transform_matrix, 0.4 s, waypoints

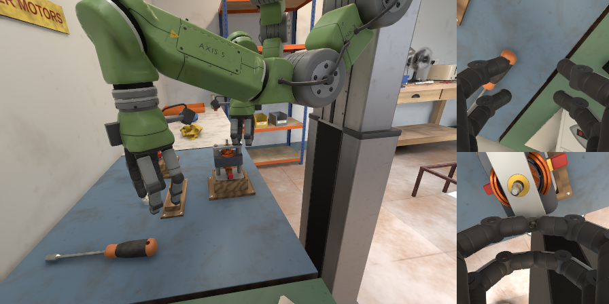R 213 20 963, 0 0 -100, -32 -95 -1, 6, tips 19 -10 131, 18 11 130, -18 5 130, -18 -5 130. L 411 274 981, 0 -1 -100, -54 84 0, 45, tips 18 30 146, 18 -31 147, -18 -30 146, -18 30 147. Base. Camera 311 593 1174, -8 -93 -37, -99 11 -6
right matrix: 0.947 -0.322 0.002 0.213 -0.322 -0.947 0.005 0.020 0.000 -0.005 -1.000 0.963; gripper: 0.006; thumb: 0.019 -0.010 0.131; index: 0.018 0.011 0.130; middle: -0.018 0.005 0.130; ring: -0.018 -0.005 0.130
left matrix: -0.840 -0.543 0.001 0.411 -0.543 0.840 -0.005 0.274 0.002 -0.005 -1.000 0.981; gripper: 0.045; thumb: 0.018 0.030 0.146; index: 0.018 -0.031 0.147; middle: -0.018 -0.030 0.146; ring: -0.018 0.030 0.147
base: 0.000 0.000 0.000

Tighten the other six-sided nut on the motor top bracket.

right matrix: 0.890 -0.456 0.000 0.214 -0.456 -0.890 0.003 0.021 -0.001 -0.002 -1.000 0.959; gripper: 0.000; thumb: 0.018 0.005 0.121; index: 0.019 -0.014 0.111; middle: -0.018 -0.018 0.112; ring: -0.018 0.017 0.113
left matrix: -0.840 -0.543 0.000 0.411 -0.543 0.840 -0.005 0.273 0.002 -0.004 -1.000 0.981; thumb: 0.018 0.029 0.147; index: 0.018 -0.030 0.147; middle: -0.018 -0.029 0.147; ring: -0.018 0.030 0.146
